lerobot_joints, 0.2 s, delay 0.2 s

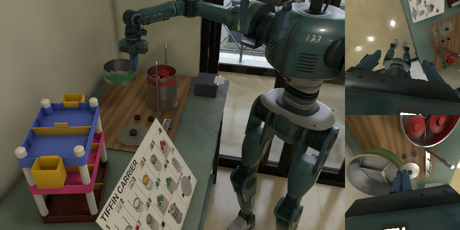R joints 52 89 -49 89 -88 87 -37, 394 -545 257, 9 6 -99, -60 80 -1, 3. L joints 153 10 -111 77 -29 100 -120, 352 16 586, 0 0 -100, 0 -100 0, 110. Torso joints 500. Base. Camera 1080 488 916, -53 -61 -60, -75 66 -1
{"right_j1.pos": 51.6, "right_j2.pos": 88.6, "right_j3.pos": -49.0, "right_j4.pos": 89.2, "right_j5.pos": -87.7, "right_j6.pos": 87.5, "right_j7.pos": -36.8, "right_grip.pos": 3, "left_j1.pos": 152.6, "left_j2.pos": 10.1, "left_j3.pos": -111.3, "left_j4.pos": 77.0, "left_j5.pos": -29.5, "left_j6.pos": 100.0, "left_j7.pos": -119.8, "left_grip.pos": 100, "t1.pos": 499.5, "forward.pos": 0.0, "left.pos": 0.0, "turn_left.pos": 0.0}

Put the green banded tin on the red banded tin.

{"right_j1.pos": 49.1, "right_j2.pos": 109.9, "right_j3.pos": -57.0, "right_j4.pos": 102.3, "right_j5.pos": -74.9, "right_j6.pos": 76.7, "right_j7.pos": -41.9, "right_grip.pos": 0, "left_j1.pos": 152.7, "left_j2.pos": 10.2, "left_j3.pos": -111.3, "left_j4.pos": 77.1, "left_j5.pos": -29.5, "left_j6.pos": 100.0, "left_j7.pos": -119.8, "left_grip.pos": 100, "t1.pos": 499.5, "forward.pos": -0.1, "left.pos": 0.1, "turn_left.pos": 0.0}
